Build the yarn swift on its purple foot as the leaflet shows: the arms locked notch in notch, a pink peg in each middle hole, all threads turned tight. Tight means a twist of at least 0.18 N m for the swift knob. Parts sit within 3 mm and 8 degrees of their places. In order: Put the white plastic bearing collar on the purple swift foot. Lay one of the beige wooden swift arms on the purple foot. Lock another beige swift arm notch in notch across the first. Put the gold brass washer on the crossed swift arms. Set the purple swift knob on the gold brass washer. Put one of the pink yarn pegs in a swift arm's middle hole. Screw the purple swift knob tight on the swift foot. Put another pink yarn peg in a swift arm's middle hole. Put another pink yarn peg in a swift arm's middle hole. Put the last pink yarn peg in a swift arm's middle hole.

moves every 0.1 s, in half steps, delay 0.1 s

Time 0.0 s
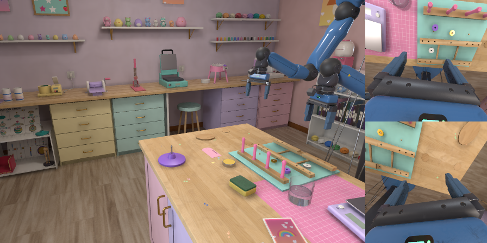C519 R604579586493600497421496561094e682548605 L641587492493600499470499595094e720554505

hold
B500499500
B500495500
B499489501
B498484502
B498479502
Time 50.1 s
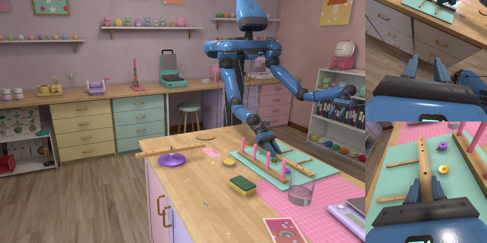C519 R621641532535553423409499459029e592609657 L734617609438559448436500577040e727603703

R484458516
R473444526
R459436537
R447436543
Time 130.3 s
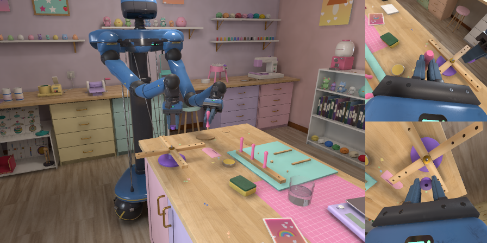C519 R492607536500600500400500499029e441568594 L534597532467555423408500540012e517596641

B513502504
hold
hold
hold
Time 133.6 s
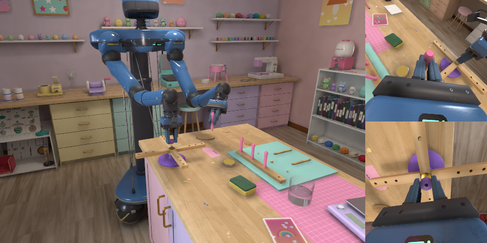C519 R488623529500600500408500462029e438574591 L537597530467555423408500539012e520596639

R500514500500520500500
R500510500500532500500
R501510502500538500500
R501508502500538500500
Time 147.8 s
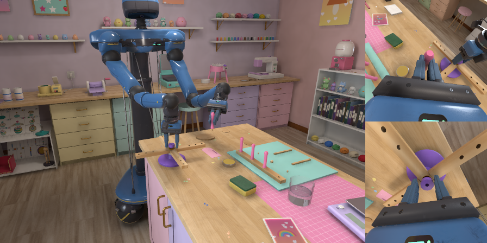C519 R488628529499600500400499495041e438574591 L537597530467555423408500539012e520596639

hold
hold
hold
hold
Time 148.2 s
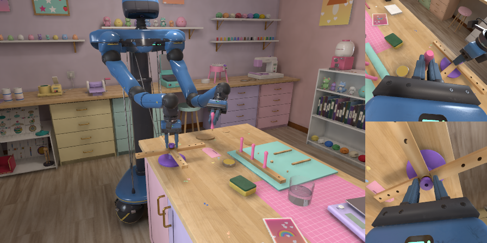C519 R488628529500600500401500488029e438575591 L537597530467555423408500539012e520596639

hold
hold
R502500499500520500500
R502500499500552500500
R502500499500582500500
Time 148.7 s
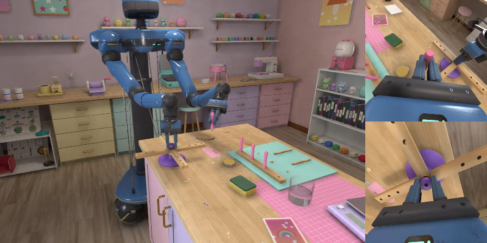C519 R488628529500600500400500494028e438575591 L537597530467555423408500539012e520596639

R503500501500602500500
R503500501500612500500
R503500501500616500500
R504500499500616500500
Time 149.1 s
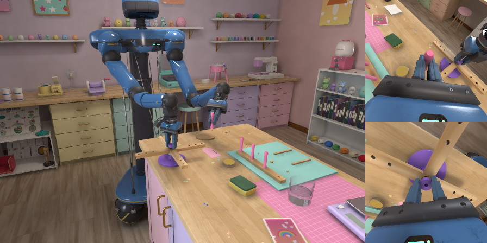C519 R487628529500600500429500570029e438575592 L537597530467555423408500539012e519596639

R504500499500616500500
R504500499500616500500
R506500498500616500500
R506500498500616500500
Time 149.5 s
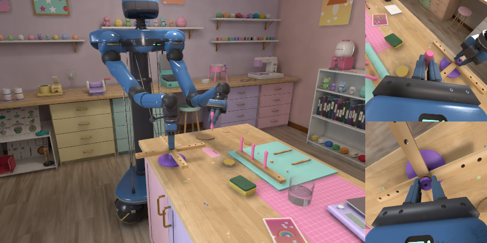C519 R487628530500600500509500600029e438575592 L537597530467555423408500539012e519596639

R505500496500618500500
R505500496500616500500
R505500496500616500500
R504500494500616500500
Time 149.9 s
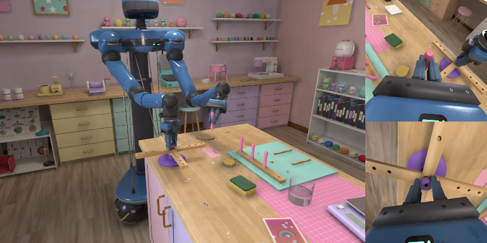C519 R487628530499600500576500565028e438575592 L537597531467555423408500539012e520596639

R504500494499616498500
R504500494497616499500
R503500495498616501500
R503500495498616501500
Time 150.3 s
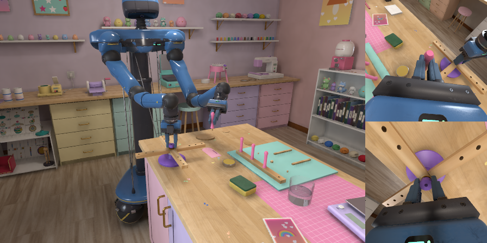C519 R488628530500600501596500471028e438575592 L537597531467555423408500539012e520596639

R503500495498618501500
R501500496498616501500
R501500496498616501500
R501500496498616501500
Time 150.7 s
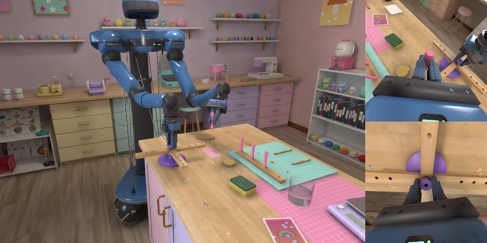C519 R488628530500600500538500407028e438575592 L537597530467555423408500539012e520596639

R499500496498616501500
R499500496501608502500
R499500498501594502500
R499500498500566500500
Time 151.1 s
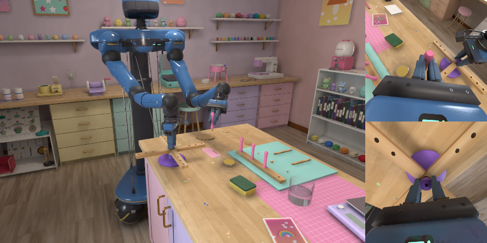C519 R488628529500600500456500410028e438575591 L537597530467555423408500539012e520596639

R499500498500530500500
hold
hold
R500500500500500500512
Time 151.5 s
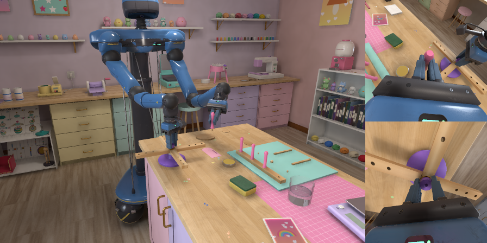C519 R488628529500600500438500422028e438575591 L537597530467555423408500539012e520596639

hold
hold
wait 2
R500498500
R500498500500494500500
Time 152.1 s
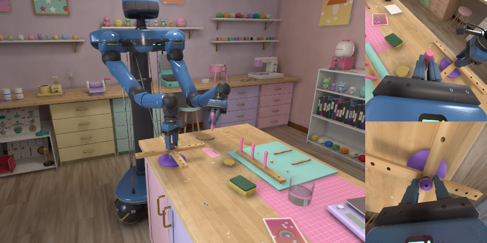C519 R488628529500600500438500422040e438575591 L537597530467555423408500539012e520596639

R500498500500464500500
R500500500500432500500
R498500501500408500500
R498498501500392500500
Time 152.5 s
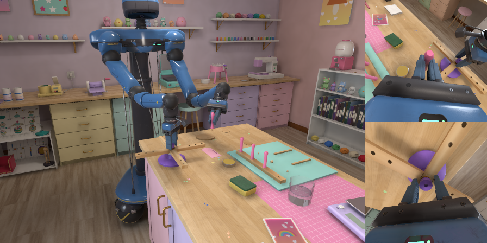C519 R488628529500600500470500405040e438575591 L537597530467555423408500539012e520596639

R500498500500386500500
R500500500500386500500
R501500502500386500500
R501500502500386500500
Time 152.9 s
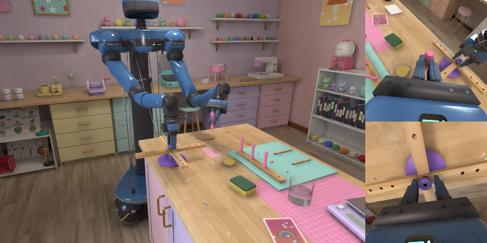C519 R488628529500600500553500415040e438574591 L537597530467555423408500539012e520596639

R500498500500384500500
R498498501500384500500
R498498501500386500500
R500500500500386500500
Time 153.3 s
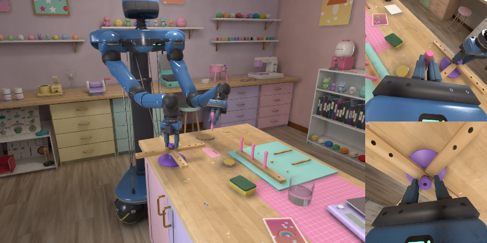C519 R488628529500600500599500488040e438575591 L537597530467555423408500539012e520596639

R500500500500386500500
R500500500500386500500
R500500500500384500500
R500498500500384500500
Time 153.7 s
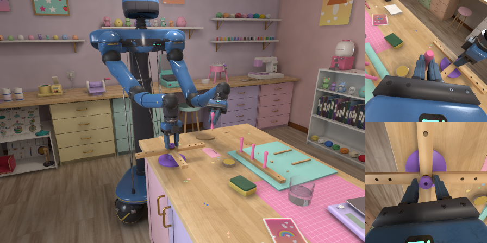C519 R488628529500600500572500569040e438574591 L537597530467555423408500539012e520596639

R500498500500386500500
R499498503500386500500
R499500503500386500500
R500500500500386500500
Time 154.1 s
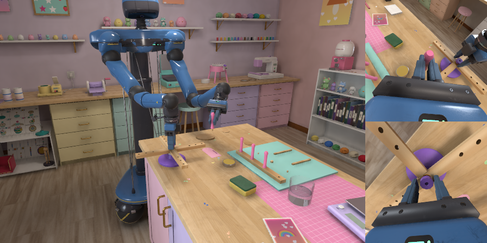C519 R488628529500600500492500600040e438575591 L537597530467555423408500539012e520596639

R500498500500384500500
R500498500500384500500
R500500500500386500500
R500500500499388498500
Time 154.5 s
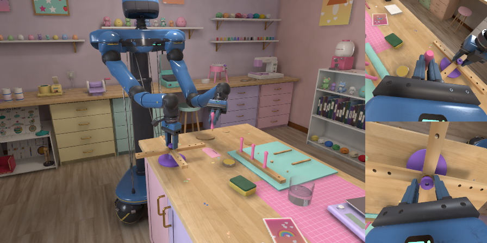C519 R488628529500600500417499556040e438574591 L537597530467555423408500539012e520596639

R500500500500400500500
R498500501500418500460
R501498502500452500500
hold
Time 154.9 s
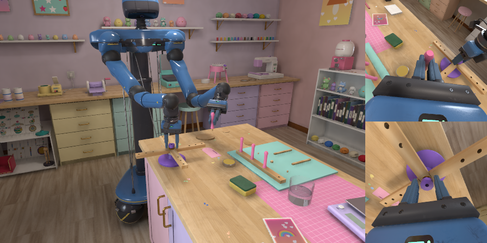C519 R488628529500600500400500491040e438574591 L537597530467555423408500539012e520596639

R500498500
hold
hold
R503498501499506498500
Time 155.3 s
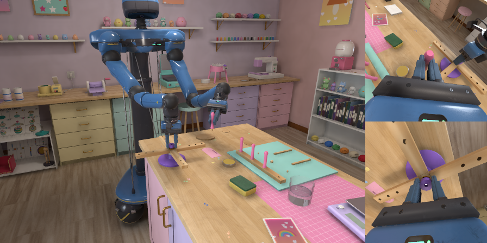C519 R488628529499600500401499489029e438574591 L537597530467555423408500539012e519596639

R503498501499534498500
R503498501499566498500
R503498501499594498500
R503498501497610499500
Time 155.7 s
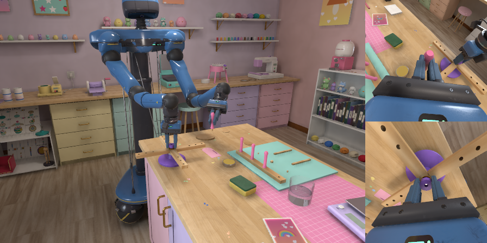C519 R487628529500600500403499524028e438574591 L537597530467555423408500539012e519596639

R503500501498614501500
R504500501498616501500
R504500501498616501500
R504500499498616501500
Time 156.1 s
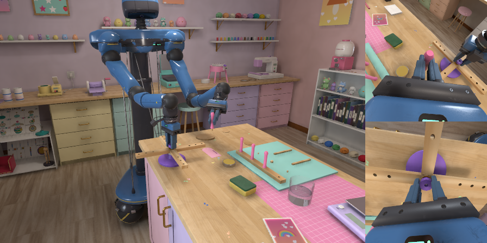C519 R487628529500600500446500584028e438575591 L537597530467555423408500540012e519596639

R506500498498616501500
R506500498500616500500
R506500498500616500500
R505500496500616500500
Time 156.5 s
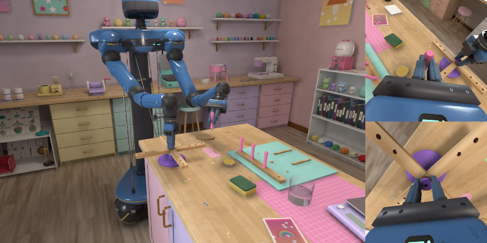C519 R487628530500600500541500591028e438575592 L537597531467555423408501539012e519596639

R505500496500616500500
R505500496500618500500
R504500494500618500500
R504500494500616500500
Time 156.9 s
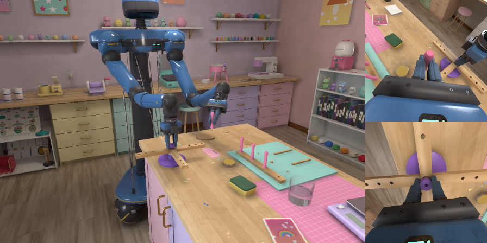C519 R487628530500600500597500525028e438575592 L537597531467555423408500539012e520596639

R504500494500616500500
R503500495500616500500
R502500493500616500500
R502500493500616500500
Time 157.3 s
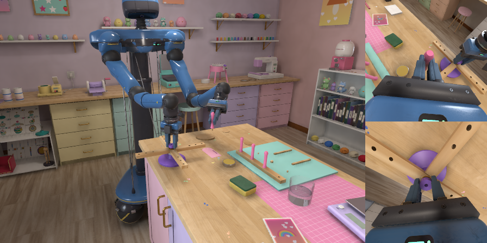C519 R488628530500600500581500441028e438575592 L537597531467555423408500539012e520596639

R501500496500618500500
R501500496500618500500
R501500496500616500500
R499500496500614500500
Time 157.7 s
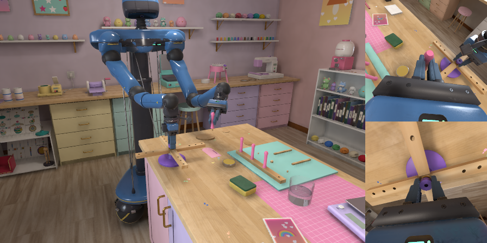C519 R488628530500600500516500401028e438575592 L537597530467555423408500539012e520596639

R499500498500602500500
R499500498500582500500
R499500498500548500500
hold
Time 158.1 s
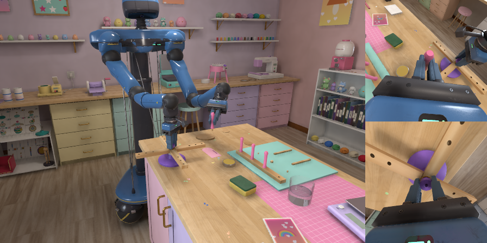C519 R488628529500600500444500417028e438575592 L537597530467555423408500539012e520596639

hold
hold
R500500500500500500512
hold
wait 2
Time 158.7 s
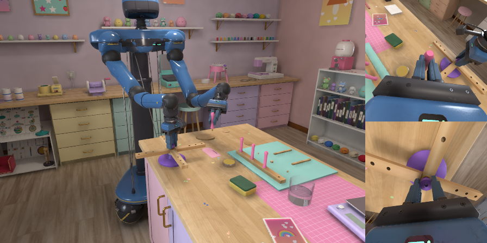C519 R488628529500600500438500421028e438575592 L537597530467555423408500539012e520596639

hold
hold
R500498500500482500500
R500498500500448500500
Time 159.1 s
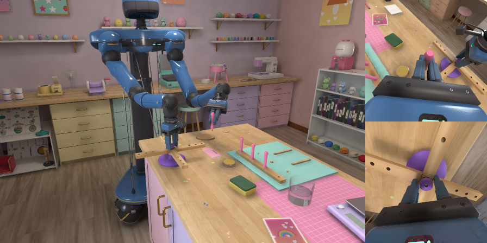C519 R488629529500600500440500420040e438575591 L537597530467555423408500539012e520596639

R498498501500418500500
R498500501500400500500
R500500500500390500500
R500498500500384500500
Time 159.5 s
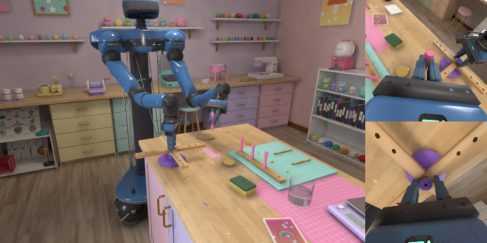C519 R488628529500600500490500400040e438575591 L537597530467555423408500539012e520596639

R500498500500384500500
R501500502500386500500
R501500502500386500500
R500500500500386500500
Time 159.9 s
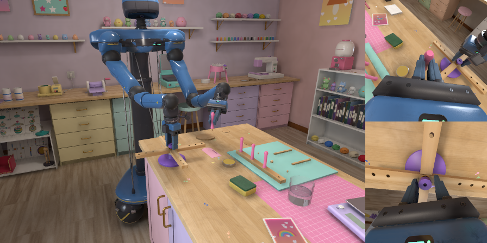C519 R488629529500600500578500438040e438575591 L537597530467555423408500539012e520596639

R498498501500384500500
R498498501500384500500
R500500500500386500500
R500500500500386500500
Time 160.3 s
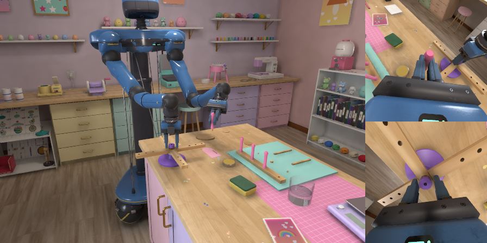C519 R488629529500600500598500522040e438575591 L537597530467555423408500539012e520596639

R500498500500386500500
R500498500500386500500
R500498500500386500500
R498500501500386500500
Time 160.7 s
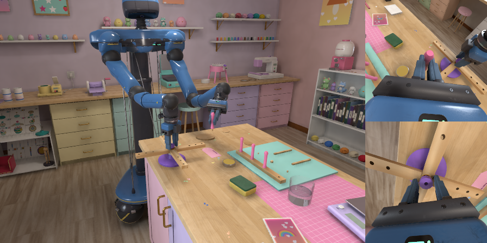C519 R488628529500600500555500584040e438574591 L537597530467555423408500539012e520596639

R498500501500384500500
R501500502500384500500
R501498502500386500500
R500498500500386500500
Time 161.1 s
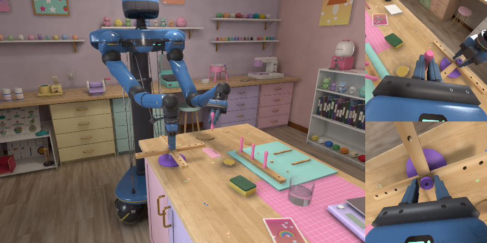C519 R488629529500600500459500591040e438574591 L537597530467555423408500539012e520596639

R500500500500386500500
R500500500500386500500
R500500500500394500500
R500498500499406498500
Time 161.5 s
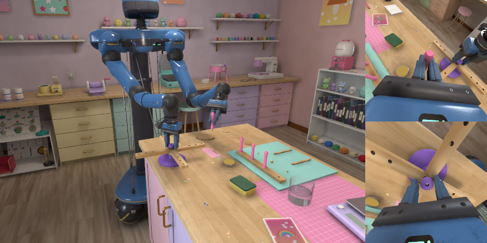C519 R488629529500600500404499527040e438574591 L537597530467555423408500539012e520596639

R498498501499434498460
R498500501500472500500
hold
hold
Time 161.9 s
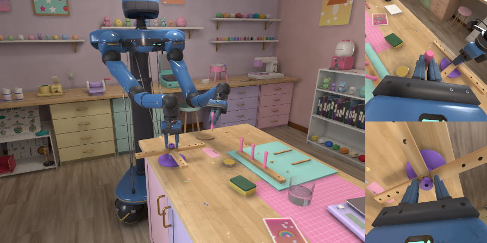C519 R488629529500600500401500488033e438574591 L537597530467555423408500539012e520596639

hold
hold
R503498501500520500500
R503498501500556500500
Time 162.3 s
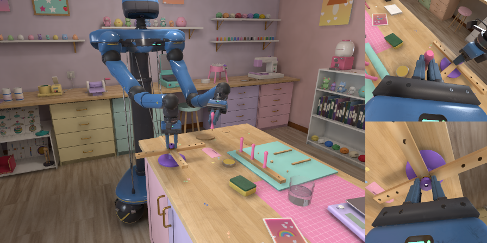C519 R488629529500600500400500491028e438574591 L537597530467555423408500539012e519596639

R503498501500588500500
R503498501500606500500
R503498501500614500500
R504498501498616501500
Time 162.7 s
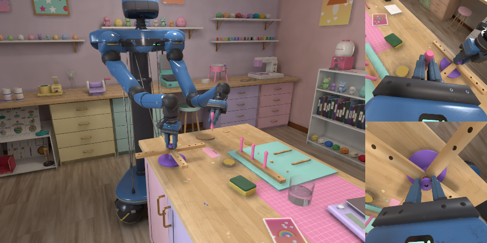C519 R487629529500600500411500546028e438574591 L537597530467555423408500540012e519596639

R504498501498616501500
R504498501500616500500
R506498498500616500500
R506498498498616501500
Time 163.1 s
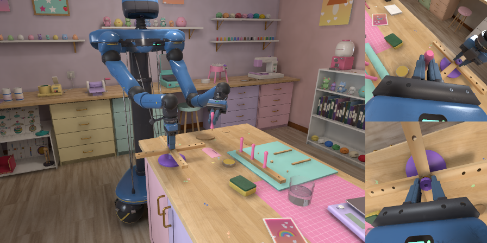C519 R487629529500600500491500600028e437575592 L537597530467555423408500539012e519596639

R506500498500616500500
R505498496500616500500
R505500496500616500500
R505500496500616500500
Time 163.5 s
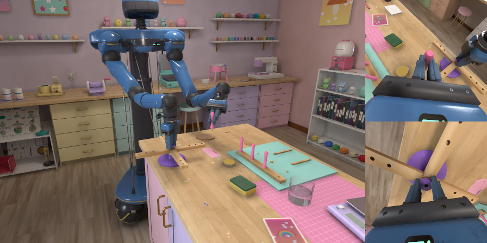C519 R487629530500600500571500570028e438575592 L537597531467555423408500539012e520596639

R504500494500616500500
R504500494500618500500
R504500494500610500500
R503500495498598501500
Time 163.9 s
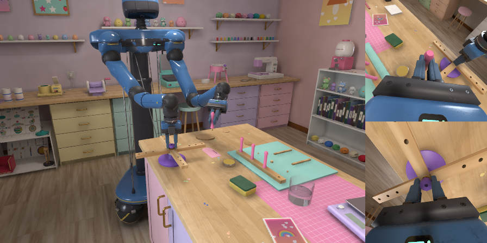C519 R488629530500600500600500492028e438575592 L537597531467555423408500539012e520596639

R502500493498584501500
R500500494498568501500
R501500496497554499500
R499498498499542498500
